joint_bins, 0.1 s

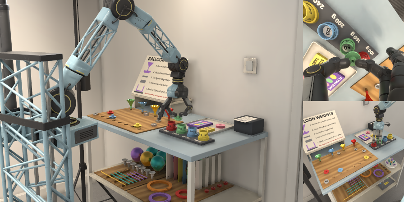R joints 41 29 20 107 -14 46 -129, 623 -273 102, 0 0 -100, -41 91 0, 10, tips 0 -20 159, 30 94 176, 0 14 160, -30 95 176. Torso joints 451. Camera -1037 -1296 584, 79 57 -20, 58 -81 -1

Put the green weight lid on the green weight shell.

130 128 128 127 128 128 125 0 128 128 128 128 128 128 128 128 128 128 128 128 128
